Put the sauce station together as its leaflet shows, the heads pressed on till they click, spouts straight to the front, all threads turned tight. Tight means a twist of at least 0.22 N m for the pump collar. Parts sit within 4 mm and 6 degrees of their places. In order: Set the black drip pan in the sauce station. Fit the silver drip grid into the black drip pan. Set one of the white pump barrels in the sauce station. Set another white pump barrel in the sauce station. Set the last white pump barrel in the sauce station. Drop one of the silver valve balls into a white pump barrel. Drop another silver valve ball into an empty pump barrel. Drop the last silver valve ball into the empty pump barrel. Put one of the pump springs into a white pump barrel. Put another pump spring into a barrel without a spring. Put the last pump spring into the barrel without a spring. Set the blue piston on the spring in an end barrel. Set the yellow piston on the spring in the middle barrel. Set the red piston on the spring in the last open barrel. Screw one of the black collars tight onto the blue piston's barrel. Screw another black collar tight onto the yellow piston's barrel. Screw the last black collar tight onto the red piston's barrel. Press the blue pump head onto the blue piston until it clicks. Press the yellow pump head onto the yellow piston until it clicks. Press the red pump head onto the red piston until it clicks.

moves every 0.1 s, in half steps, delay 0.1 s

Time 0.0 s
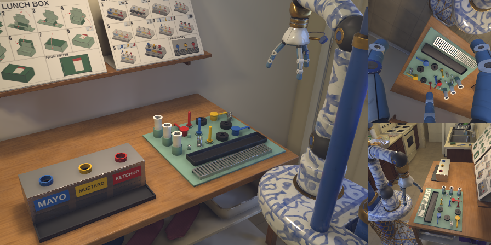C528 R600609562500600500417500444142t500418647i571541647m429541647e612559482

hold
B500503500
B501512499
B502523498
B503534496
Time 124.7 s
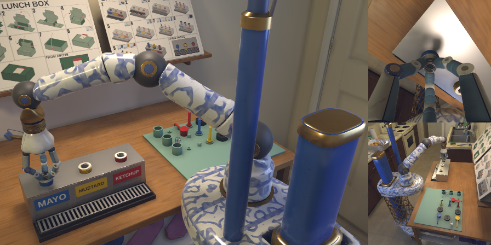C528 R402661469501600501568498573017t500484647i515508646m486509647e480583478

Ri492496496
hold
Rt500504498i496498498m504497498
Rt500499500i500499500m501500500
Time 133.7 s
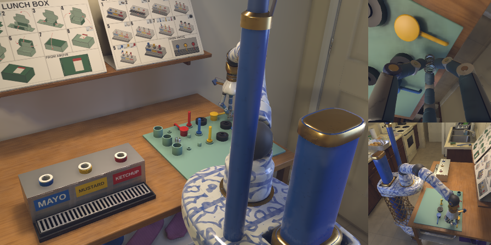C528 R558680618500600500591500542017t500484646i514508646m485509646e559593541

R468428463e489434466
R448428444e483420453
R434440431
R430456424497498499500
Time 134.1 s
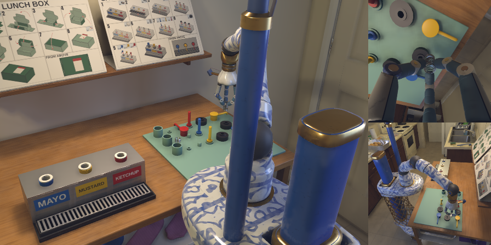C528 R550666610500600501591500542017t500484646i514508646m485509646e557580534

R426470419
R424476416
R421482415
R423486417
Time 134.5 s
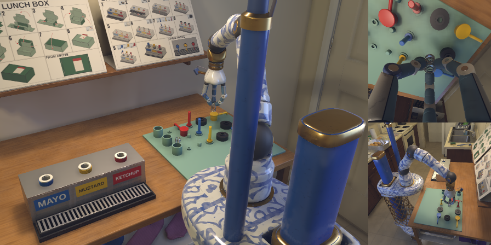C528 R534660593500600500591500542017t500484646i514508646m485509646e551566521

R424490419
R424490416e480466453
R424490416498498501500
R425490418
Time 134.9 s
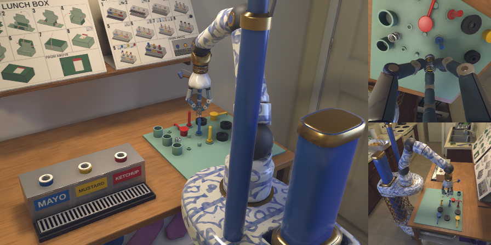C528 R518657576500600500591500542017t500484646i514508646m485509646e545557510

R424490419
R423490417
R425490418499498498500
R426490419
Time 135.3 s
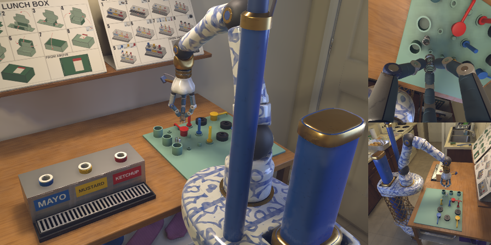C528 R502655558500600500590500543017t500484646i514508646m485509646e541552500

R424490419
R424490419
R426488419
R425490418498498501500
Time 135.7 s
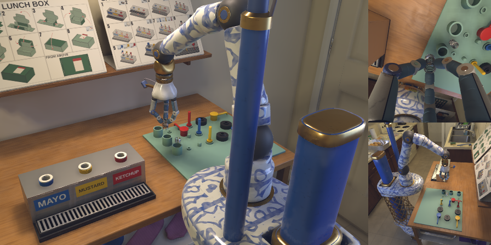C528 R485653541501600501590499544017t500484646i514508646m485509646e536549493

R424490416
R425490418e480502492
R424490419
R424490419
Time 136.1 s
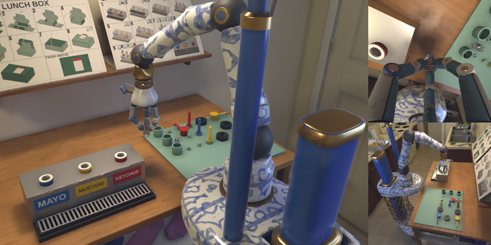C528 R469651524501600500590499545017t500484646i514508646m485509646e532549489

R424488419498498501500
R425490418
R425490418
R424490419
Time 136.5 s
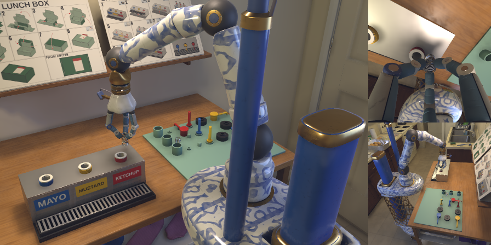C528 R453649507501600500589499545017t500484646i514508646m485509646e525551487

R424488419
R426490419
R435498428
R447504442
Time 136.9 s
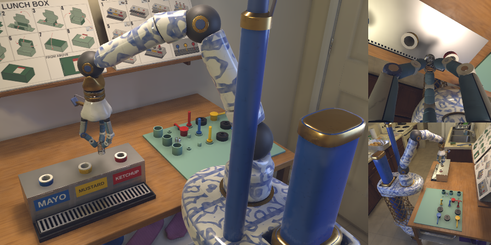C528 R437647490501600500589499545017t500484646i514508646m485509646e514554485

R465512463e471518503
R483516482
R495512496
hold
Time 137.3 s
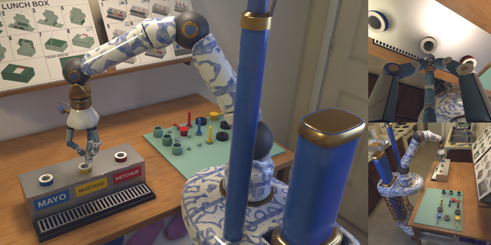C528 R431650483501600500589499545017t500484646i514508646m485509646e507558485

hold
hold
hold
R498500501502500503500
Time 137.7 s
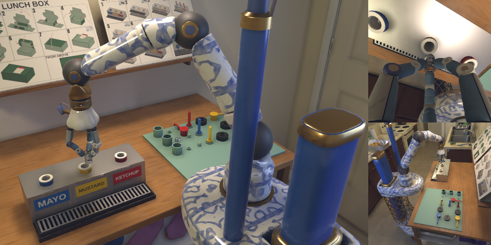C528 R431650483500600500589500545017t500484646i514508646m485509646e507558485

R497504502506500508500
R496506501507498514500
R494508502511500519500
R493508504513500520500
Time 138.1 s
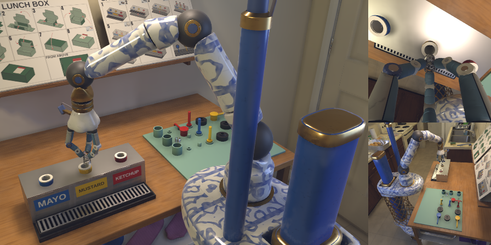C528 R429651483493600504589505546017t500484646i514508646m485509646e508557484

R493508504513500520500
R494508502511500517500
R497506499508500512500
R500508500
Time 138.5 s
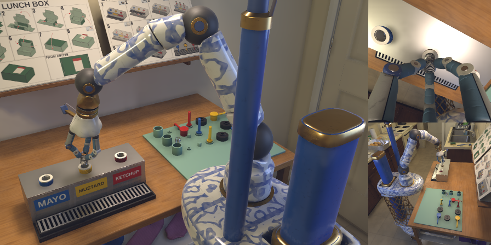C528 R428653484480597513588512546017t500484646i514508646m485509646e512554480

R503510501501500502500
R506510498
R507508496
R505506497e501498490
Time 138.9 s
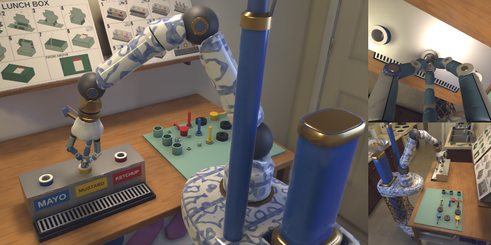C528 R428655484479597514588512547017t500484646i514508646m485509646e512554479

R503508498e499498488
R502508499
R501508502499500498500
R493508504492500488500
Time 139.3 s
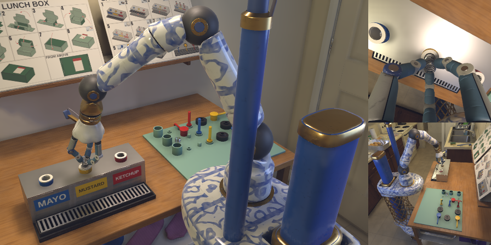C528 R429657484479597514588512547017t500484646i514508646m485509646e512554478

R488508508484500477500
R485512510481500472500
R487512509482500473500
R492512506489500483500
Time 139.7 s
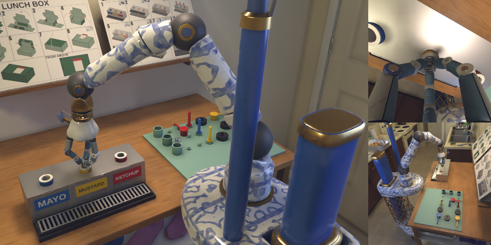C528 R427659485495600503589503546017t500484646i514508646m485509646e505559483

R497512502
R498506501
R500502500
hold
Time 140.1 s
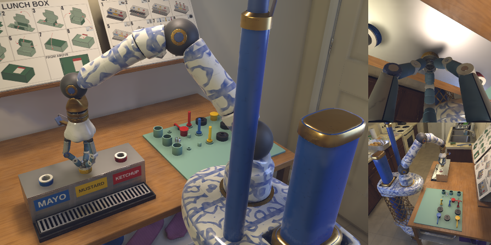C528 R426661485500600500589500546017t500484646i514508646m485509646e500563486

hold
Rt500506497i493495496m508496496
Rt500502499i498498499m503499499
Rt500499500i500501500m499500500
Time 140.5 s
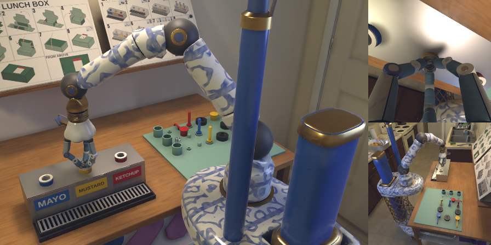C528 R426661485500600500589500546017t500484646i515508646m485509646e500563486

Rt500499500i501501500m499500500
Rt500498500i501501500m498501500
Rt500498500i502501500m498501500
Rt500494500i505503500m495503500
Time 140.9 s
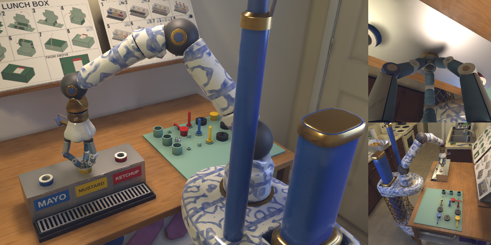C528 R426661485499600500589500546022t500482646i516510646m483510646e500563486

Rt500493500i505503500m495503500
Ri504502500
hold
hold
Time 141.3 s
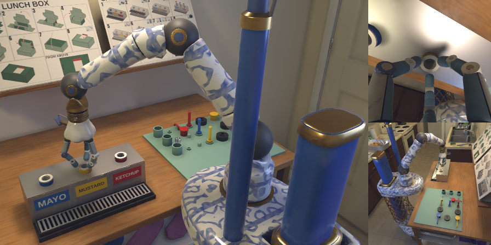C528 R426661485499600500589500546034t500475646i522513646m478513646e500563486

hold
R500498500i501500500
R500488500
R501476502
R507466507
R516464516
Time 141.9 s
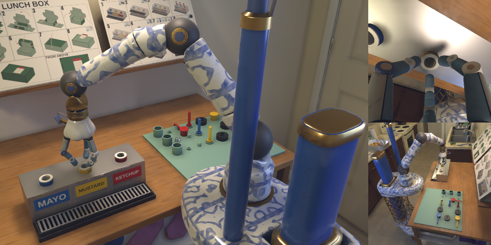C528 R426658485499600500589501546035t500475646i522513646m478513646e501562486

R535478534
R554494555
R568506572
R576510581
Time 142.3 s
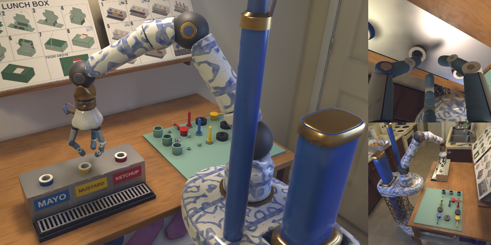C528 R433654492499600500589501546035t500474646i522513646m478513646e508558487

R579512585502500499500
R579512582
R580512583e545488520
R580512583
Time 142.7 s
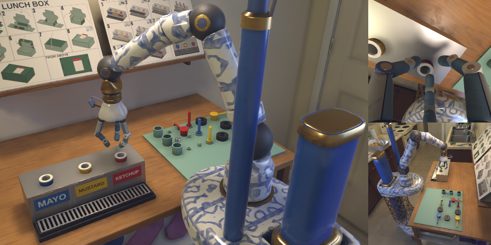C528 R450656509499600500589501546035t500474646i522513647m478513646e518554489

R580512583
R579512582
R577512583
R579512585
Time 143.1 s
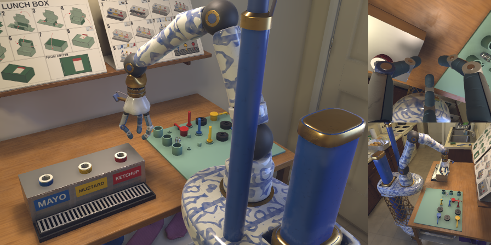C528 R466659527499600500589501546035t500474646i522513647m478513646e527552493

R577512583
R580514583
R580516583
R575520580e526514538
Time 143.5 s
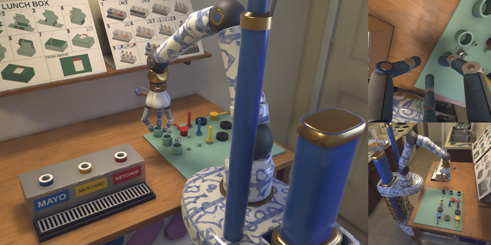C528 R483662545499600500589501546035t500474646i522513647m478513646e532552498

R566528569e521518542
R551536555e514520539
R531534532
R513528513
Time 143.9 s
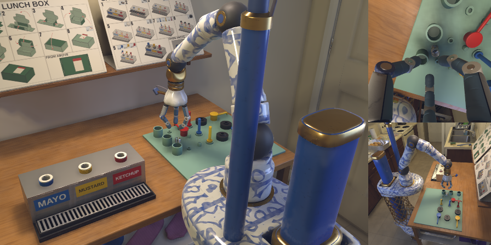C528 R498668559499600500589501546035t500474646i522513647m478513646e537556507

R502516503
hold
hold
hold
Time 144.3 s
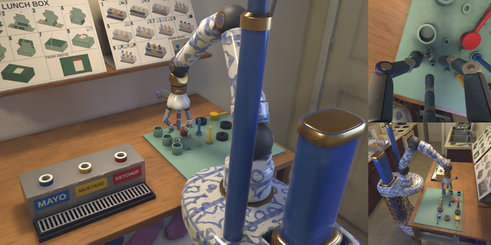C528 R499671561500600500589500546035t500474646i522513647m478513646e537558509

R502506499
R502516499
R499530498
R499538498
R502540499
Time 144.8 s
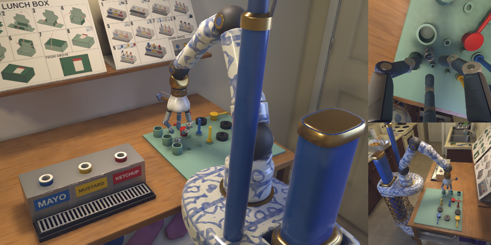C528 R499675561500600500589500546035t500474646i522513647m478513646e536559511

R502536499
R499528498
R499520498
R500510500
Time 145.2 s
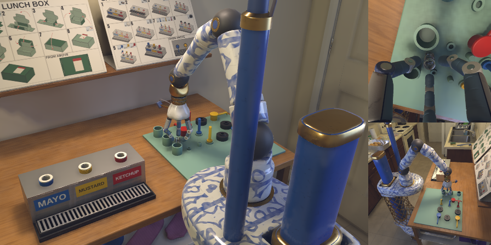C528 R499683561500600500589500546035t500474646i522513647m478513646e534562514

hold
hold
Rt500502500i498499500m502499500
Rt500504500i496498500m504498500
Ri496498500m504498500
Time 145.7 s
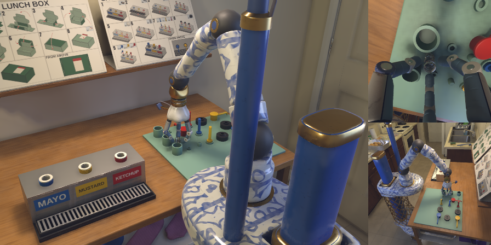C528 R499684561500600500589500546033t500476646i522512647m479512646e533563515

Rt500504500i496498500m504498500
Rt500504500i496498500m504498500
Rt500504500i496498500m504498500
Rt500504500i496498500m504497500
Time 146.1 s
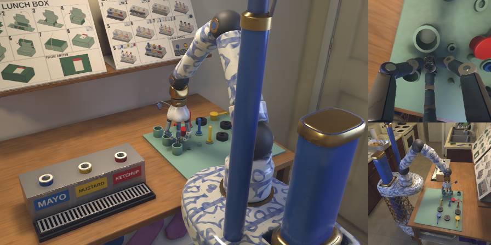C528 R499684561500600500589500546022t500481646i517510647m484510647e533562515

Rt500504500i495497500m504497500
Rt500501499i497498498m503498498
Rt500504498i493496496m507496496
Rt500508496i489494494m511494494
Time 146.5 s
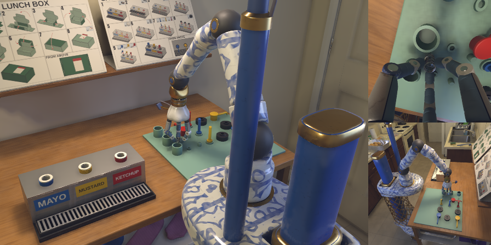C528 R499684561500600500589500546019t500482647i515508647m485509647e533562515

hold
Rm509495495
R500490500
R499476498m509494495
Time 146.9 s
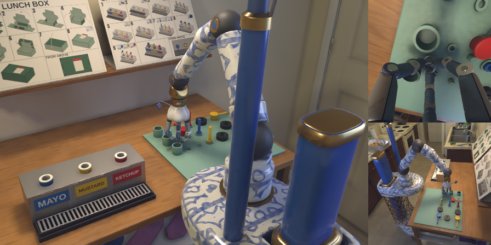C528 R499684561500600500589500546017t500483646i515508646m486508646e533562515

R494458487
R482444473
R467442450499500498500
R454446432
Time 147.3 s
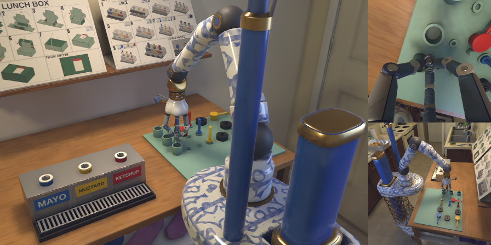C528 R497674557500600501589500545017t500483646i515508646m486508646e534558510

R446454420
R443458415e495476450
R441460416
R444462417
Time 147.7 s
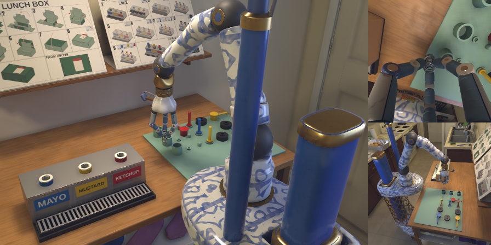C528 R485665540500600501589499546017t500483646i515508646m486508646e533552498

R441462416
R443462415
R443462415
R441462416
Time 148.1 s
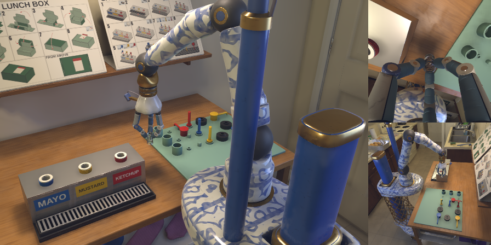C528 R473657522500600501589499546017t500483646i515508646m486508646e531549488

R443464418
R445466419
R453474430
R463486445
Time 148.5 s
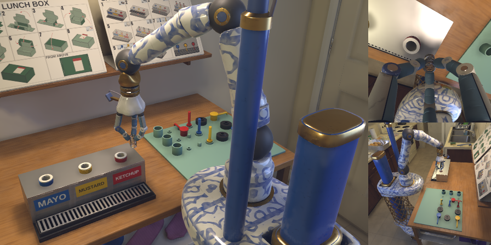C528 R461649505500600501589499546017t500483646i515508646m486508646e529548482

R475500466
R489510483
R497510495
hold
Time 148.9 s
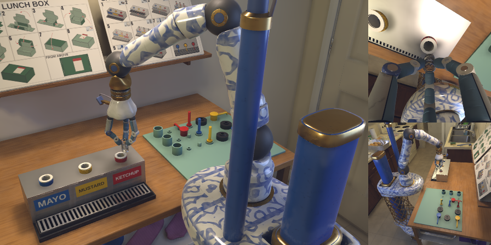C528 R456649499500600500589500546017t500483646i515508646m486508646e526548481

R500500500
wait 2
R500502500502500503500
R498504501506500508500
R497506502508500516500
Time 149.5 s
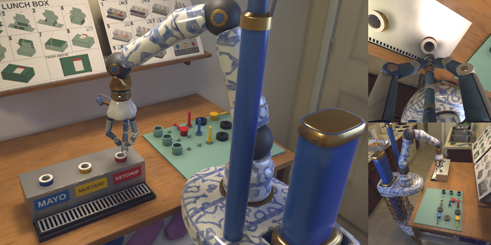C528 R456650499499600501589500546017t500483646i515508646m486508646e526548481

R495506503512500521500
R495510503513500523500
R494510502512500521500
R494508502509500518500
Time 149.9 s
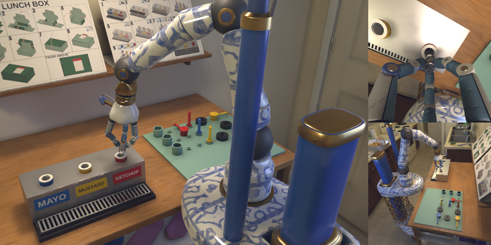C528 R455652499486599508588509546017t500483646i515508646m486508646e531547477

R497506502506500513500
R500506500
R502510499502500503500
R505510497
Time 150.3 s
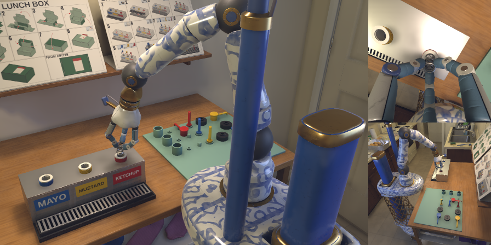C528 R454653500477596513587514547017t500483646i515508646m486508646e533546475

R506508498
R506506498
R503508498
R502508499
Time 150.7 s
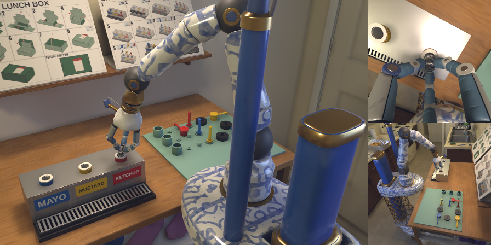C528 R455655499476596514587515547017t500483646i515508646m486508646e533546475

R500510500498500497500
R495508503491500487500
R488508508484500477500
R485510510483500471500t500508496m508495496e450526558
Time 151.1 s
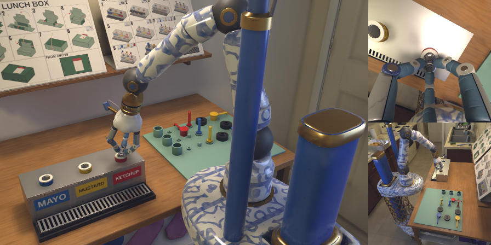C528 R455657499480597511588513546017t500483646i515508646m486508646e530547477

R487512509484500472500
R492514506490500485500
R497514502
R500506500500500500500
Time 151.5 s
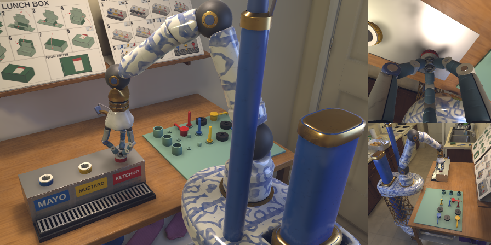C528 R453660501497600500589502546017t500483646i515508646m486508646e521552487

hold
hold
Rt500504499i495497498m504497498
Rt500501500i499500500m501500500
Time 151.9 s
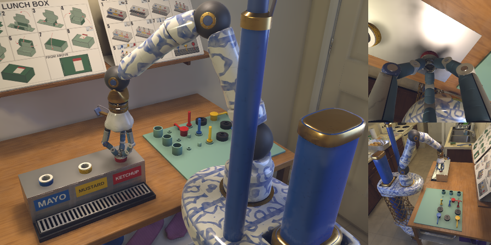C528 R453661501498600500589502546017t500483646i514508646m486508646e520552488

Rt500499500i501500500m499500500
Rt500499500i501501500m499501500
Rt500498499i502501499m498501499
Rt500497499i502501499m498501499
